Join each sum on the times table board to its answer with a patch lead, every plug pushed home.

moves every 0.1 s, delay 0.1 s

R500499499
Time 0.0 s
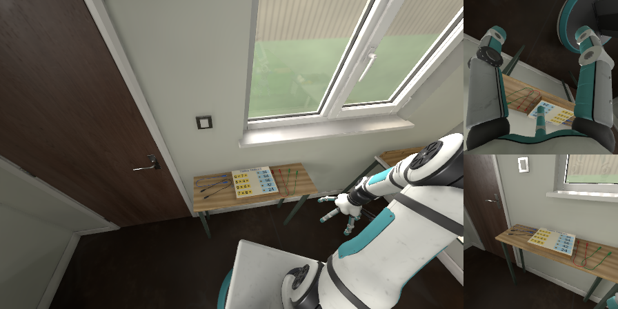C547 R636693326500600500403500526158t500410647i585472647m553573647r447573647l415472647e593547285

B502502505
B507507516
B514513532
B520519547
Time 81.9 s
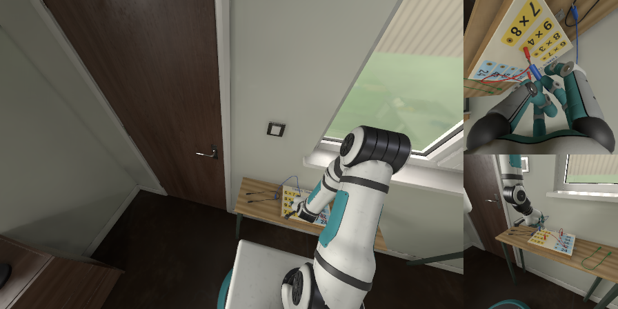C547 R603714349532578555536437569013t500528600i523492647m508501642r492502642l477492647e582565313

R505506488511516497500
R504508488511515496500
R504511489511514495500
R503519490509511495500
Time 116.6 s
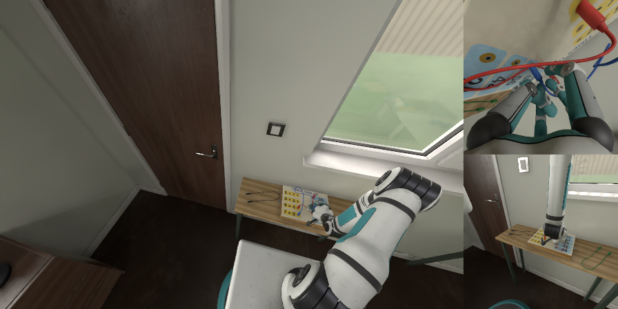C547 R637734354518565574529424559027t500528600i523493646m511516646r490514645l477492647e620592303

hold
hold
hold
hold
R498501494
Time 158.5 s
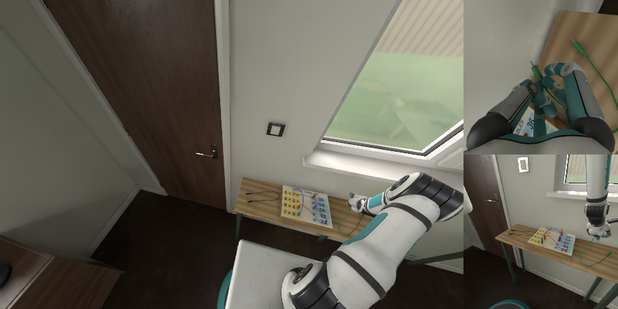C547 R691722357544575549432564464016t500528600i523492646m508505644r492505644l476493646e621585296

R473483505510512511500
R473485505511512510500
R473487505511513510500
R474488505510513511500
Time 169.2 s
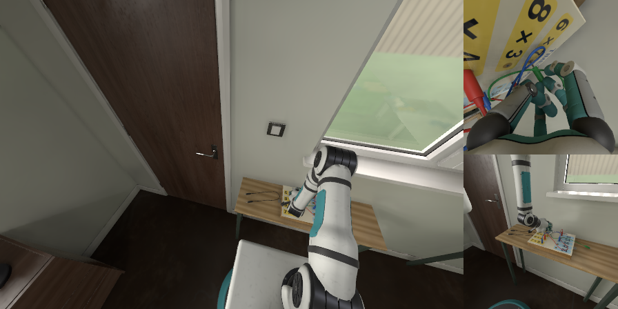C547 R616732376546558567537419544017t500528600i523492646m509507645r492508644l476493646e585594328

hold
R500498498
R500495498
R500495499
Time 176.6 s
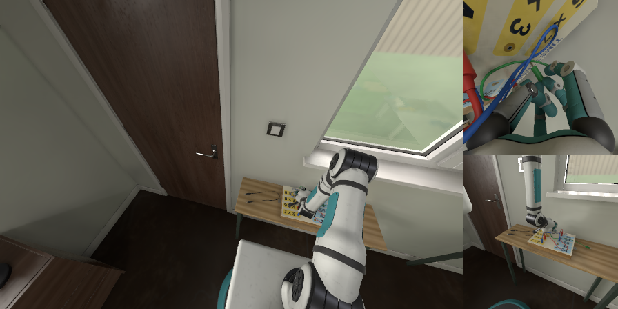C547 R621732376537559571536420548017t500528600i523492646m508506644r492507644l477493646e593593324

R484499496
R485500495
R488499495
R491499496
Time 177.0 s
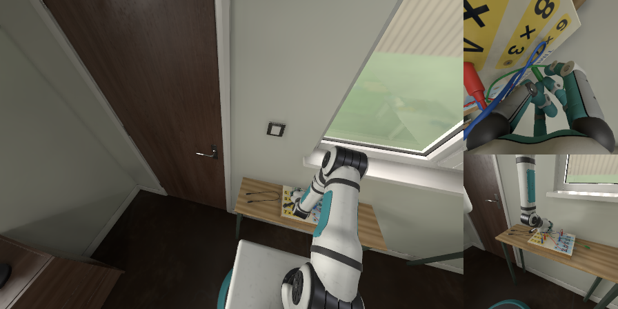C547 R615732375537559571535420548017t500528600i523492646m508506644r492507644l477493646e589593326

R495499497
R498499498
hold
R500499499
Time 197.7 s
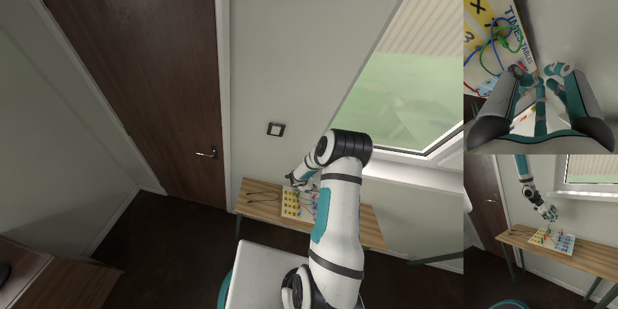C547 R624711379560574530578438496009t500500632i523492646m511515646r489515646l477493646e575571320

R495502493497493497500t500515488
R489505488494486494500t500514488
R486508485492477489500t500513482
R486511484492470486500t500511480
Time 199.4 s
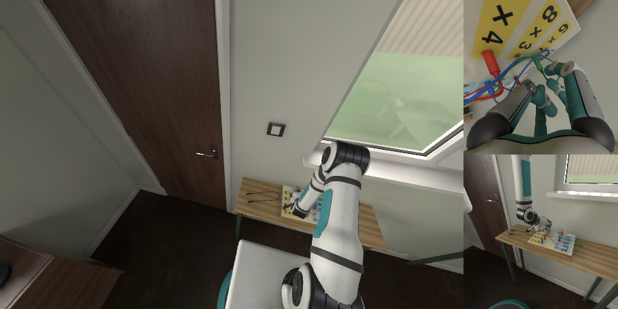C547 R613728370539564566533423555028t500528600i523492646m511515646r489515646l477493646e587586324

hold
hold
Rr499502501
hold
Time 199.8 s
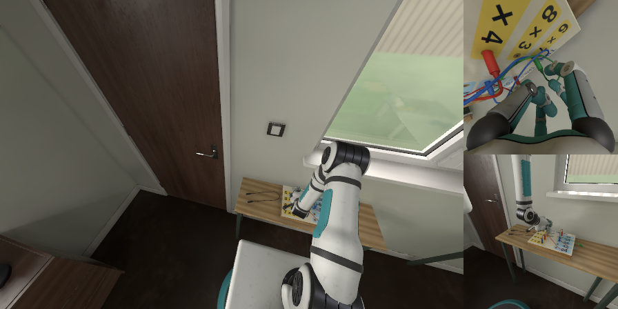C547 R613728370539564566533423555035t500528600i523492646m514520646r486520647l477493646e587586324

hold
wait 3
R501504500
R502509502
R504512504
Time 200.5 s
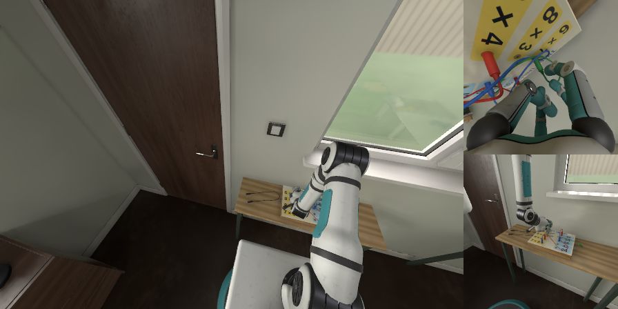C547 R614730371539564566533423555035t500528600i523492646m514520646r486520647l477493646e587588325

R505513506
R506510509
R507507510
R506504508
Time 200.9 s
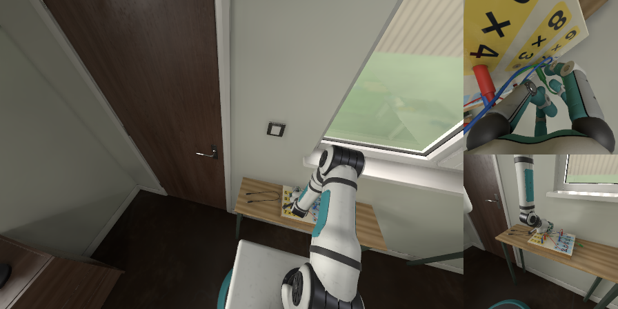C547 R616735375539564566533423555035t500527600i523492646m514520646r486520647l477493646e588593326

R504502505
R502500502
R501499500
hold
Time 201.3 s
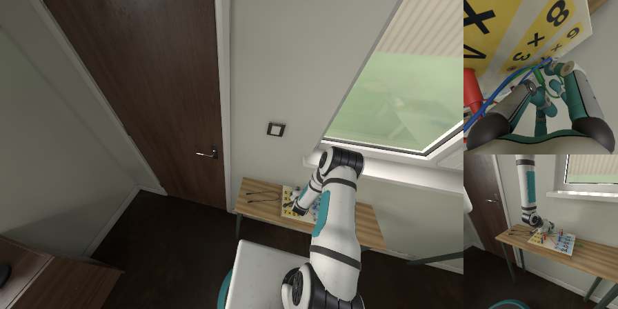C547 R617736377539564566533423555035t500528600i523492646m514520646r486520647l477493646e589594326

hold
Ri493503500l507502500
Ri489504496l511503497
Ri488504495l512504495
Ri487504493l513504493
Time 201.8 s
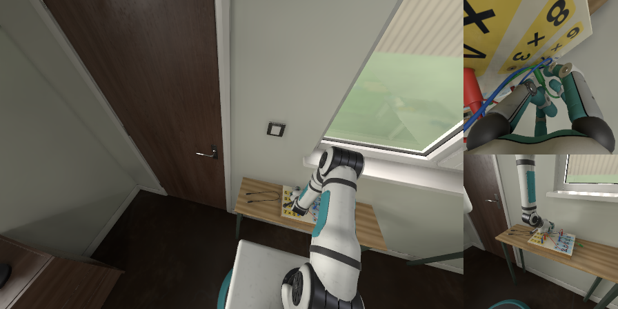C547 R617736377539564566533423555035t500528600i516495645m514520646r486520647l484495645e589594326

Ri489504494l512504494
Ri489504493l511503494
Ri488504492l512503493
hold
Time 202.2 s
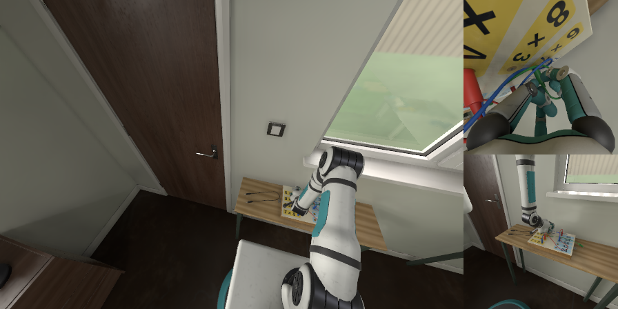C547 R617736377539564566533423555035t500528600i512497643m514520646r486520647l490498642e589594326

hold
Ri488503493l512503492
hold
hold
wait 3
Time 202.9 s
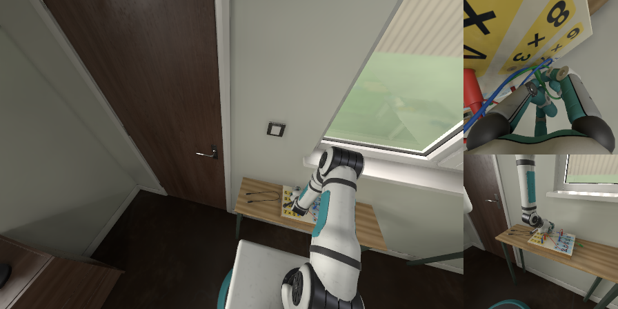C547 R617736377539564566533423555035t500528600i512497643m514520646r486520647l490498642e589594326

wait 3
R501497500
R501496500
R501494500
R501493500
R501493500
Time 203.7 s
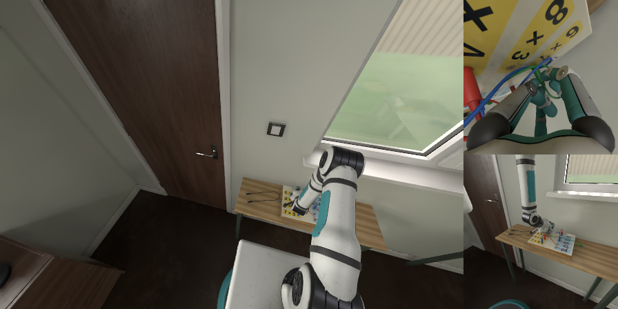C547 R617735377539564566533423555035t500528600i512495643m514520646r486520647l491496642e588593326

R501493500
R501494500
R500495500
hold
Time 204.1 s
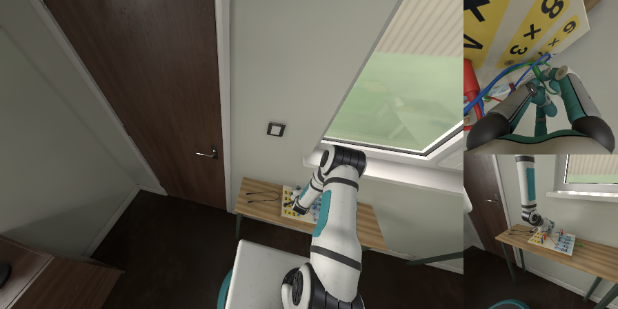C547 R617733377539564566533423555035t500528600i510495643m514520646r486520647l492496641e588591325

R501498501
hold
hold
Ri507498500l493498500
hold
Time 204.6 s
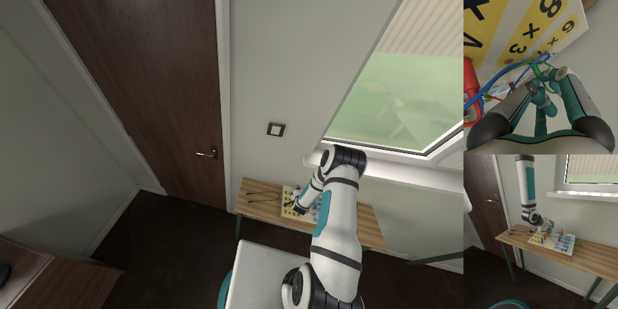C547 R617733377539564566533423555035t500528600i510495642m514520646r486520647l492496641e588591325

hold
Ri507498500l493498500
R500499498i510498502l489497503
Ri507499504l491498505
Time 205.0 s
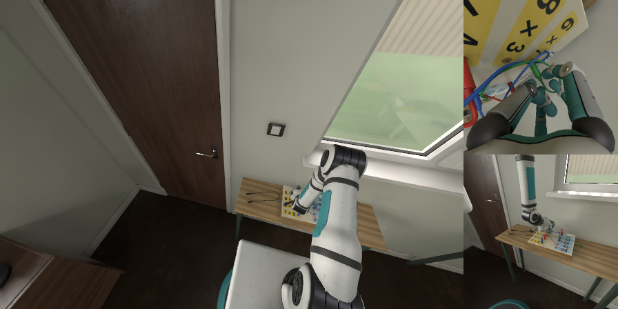C547 R617733377539564566533423555035t500528600i519493642m514520646r486520647l482494641e588591325

Rl495499504
Rl498500503
Ri499500501
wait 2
R500503499
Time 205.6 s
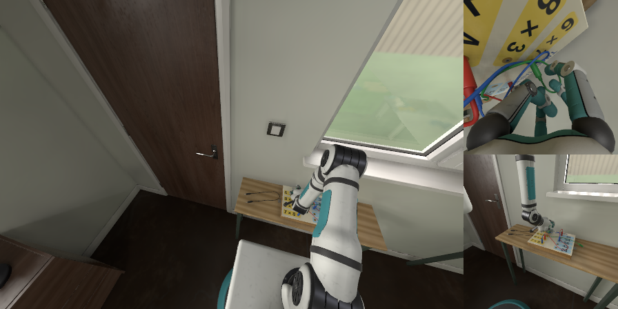C547 R617733377539564566533423555035t500528600i523492647m514520646r486520647l476492647e588591325

R500506500
R500507500
R501506500
hold
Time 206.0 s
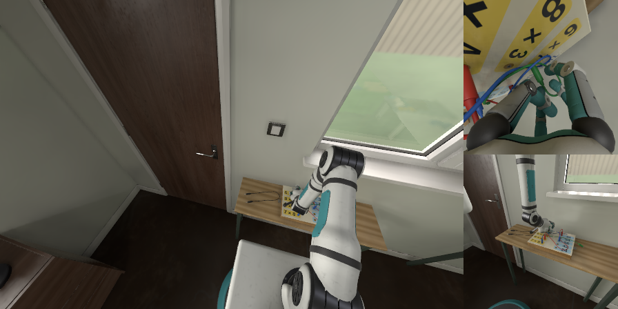C547 R617736377539564566533423555035t500528600i523492647m514520646r486520647l476492647e588594326

R500501499
R500499499
hold
hold
hold
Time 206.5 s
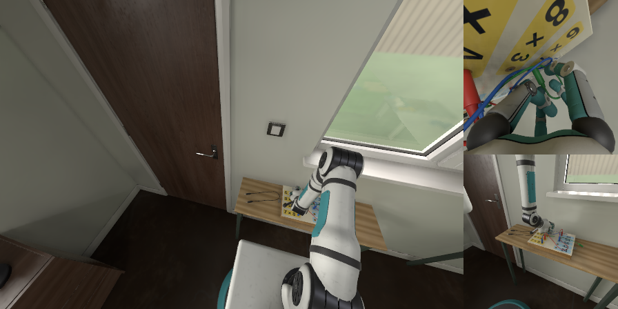C547 R617736377539564566533423555035t500528600i523492647m514520646r486520647l476492647e589594326

Ri493503500l507502500
Ri488504496l512504496
Ri487504495l512504495
Ri487504493l513504494
Ri488504493l511504494
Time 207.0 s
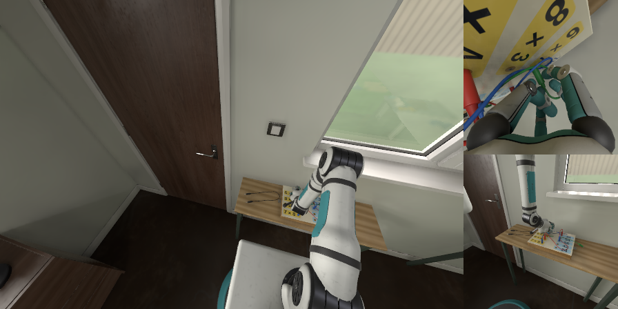C547 R617736377539564566533423555035t500527600i513496644m514520646r486520647l487496643e589594326

Ri487505491l511503494
Ri487504491l512503493
hold
hold
hold
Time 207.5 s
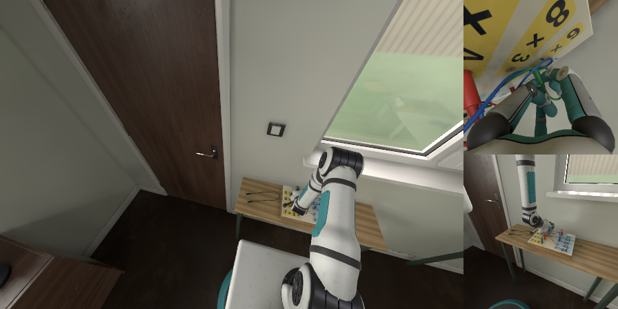C547 R617736377539564566533423555035t500528600i512497643m514520646r486520647l489497643e589594326

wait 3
R500496500
R500495500
R501495500
R501495499
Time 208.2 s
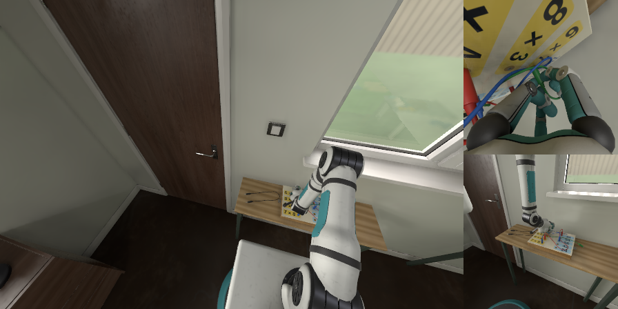C547 R617735377539564566533423555035t500527600i512495643m514520646r486520647l489495643e588594326

R501495499
R500495499
R500496499
hold
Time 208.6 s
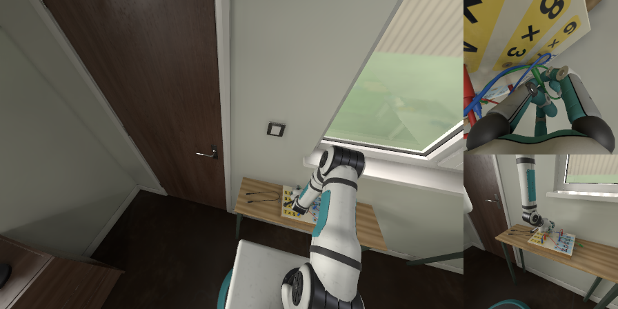C547 R618734378540564566533423555035t500528600i511498642m514520646r486520647l488498643e588593326

hold
hold
hold
hold
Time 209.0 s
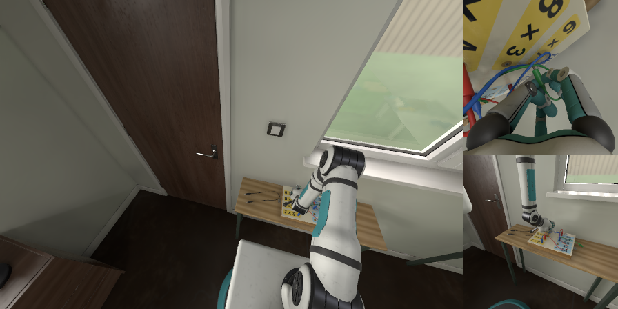C547 R618734378539564566533423555035t500528600i511499642m514520646r486520647l488499643e588593326

R500501498
hold
hold
hold
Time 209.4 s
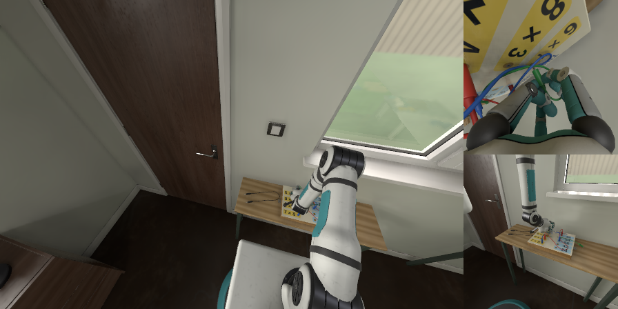C547 R617735378539564566533423555035t500528600i511499642m514520646r486520647l488499643e588593326

R500498499
hold
R502498501500501500500
R503498504500502500500
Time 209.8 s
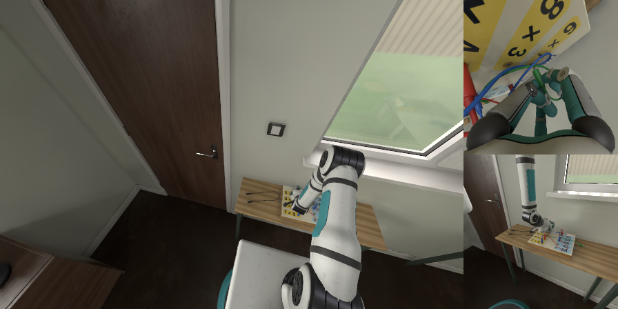C547 R618734378540564566534423555035t500528600i511499642m514520646r486520647l488499643e588593326

R506499507500503500500
R507499508500504500500
R508499507500504500500
R507499504
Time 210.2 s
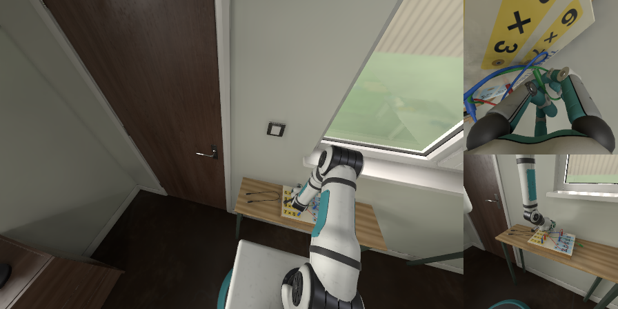C547 R621734381543564563536423553035t500527600i511500642m514520646r486520647l488499643e587593326

R505499502500501500500
hold
hold
hold
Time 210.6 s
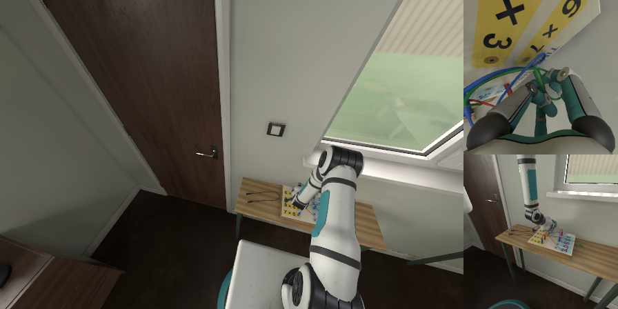C547 R622734382544564563537423553035t500528600i511500642m514520646r486520647l488499643e588593326

hold
hold
R501499499
hold
hold
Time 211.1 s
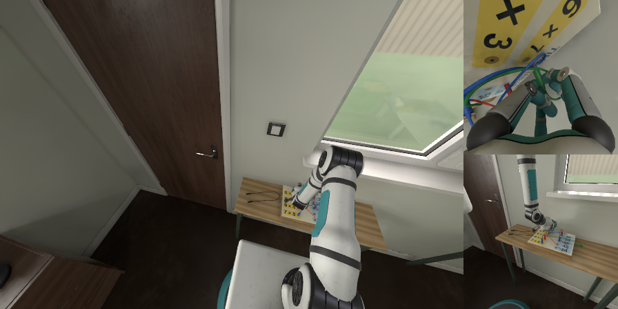C547 R622734382544564563537423553035t500528600i511500642m514520646r486520647l488499643e588593326

hold
hold
R504499500500504500500
R509499501500508500500
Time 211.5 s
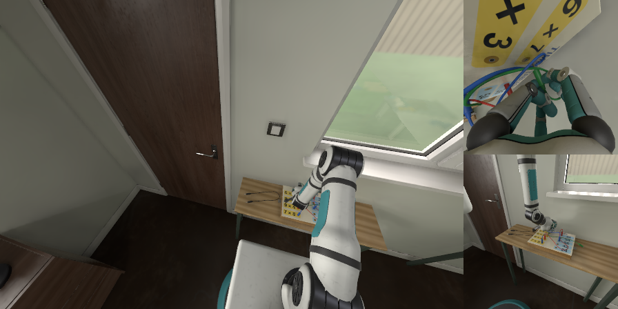C547 R623734382545564562538423552035t500528600i511500642m514520646r486520647l488499643e588593326

R511499501499512499500
R512499501498515497500
R513499501497517496500
R513499501496518497500
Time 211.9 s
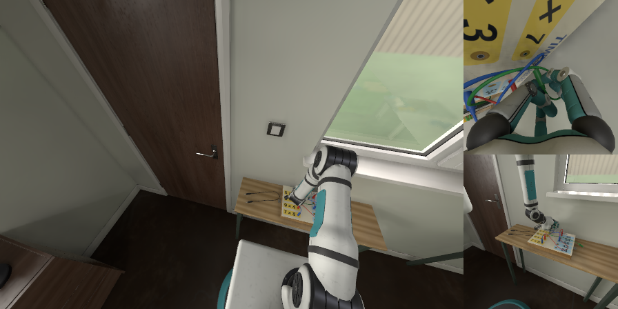C547 R628734382559564550545423545035t500528600i511500642m514520646r486520647l488499643e583595328

R513498501496518497500
R513499500496518497500
R512499499496517497500
R511499499496516498500
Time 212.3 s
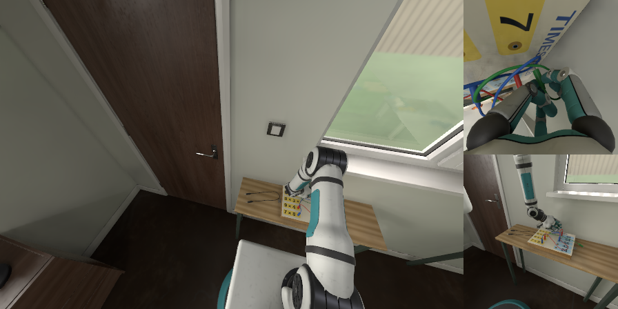C547 R634734382571564529553424537035t500527600i511500642m514520646r486520647l488499643e579598330

R509499498496514499500
R508499498497512499500
R505499499499507499500
R502499499500503500500
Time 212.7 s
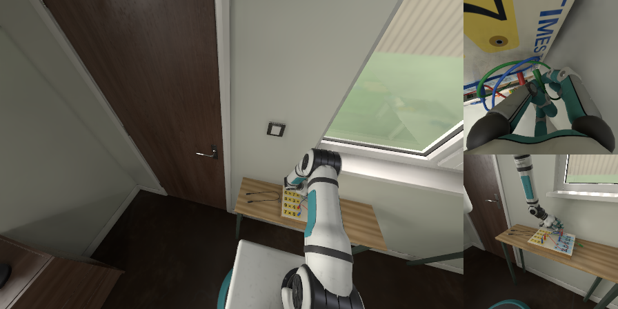C547 R637734381576564514558424531035t500528600i511500642m514520646r486520647l488499643e578601331

hold
hold
hold
R501497499501500500500
R501493498502500500500
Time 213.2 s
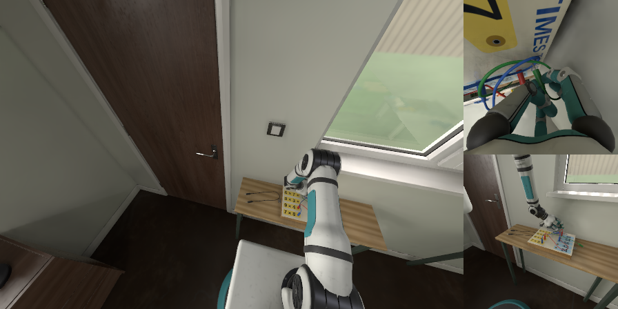C547 R637734381576564513558425531035t500528600i511500642m514520646r486520647l488499643e578601331

R501489496504499501500
R501485494506498502500
R501481492508497503500
R501479491509496503500
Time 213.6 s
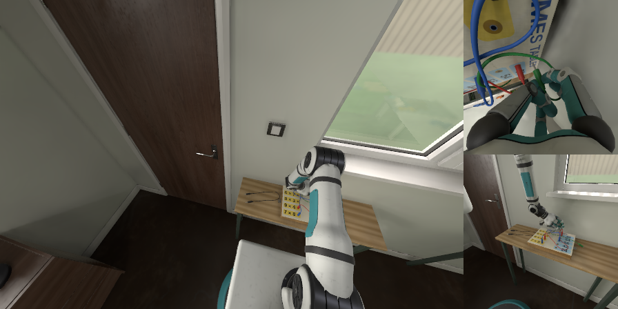C547 R637729380574564519559424526035t500528600i511500642m514520646r486520647l488499643e580593329

R500478491508496503500
R499477491506496503500
R498477492505496502500
R498477493503497501500
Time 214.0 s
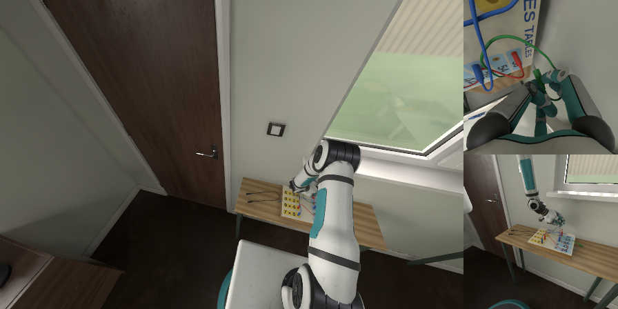C547 R637719377570565531561424522035t500528600i511500642m514520646r486520647l488499643e582582324

R497478494
R497479495
R496483496
R497488497
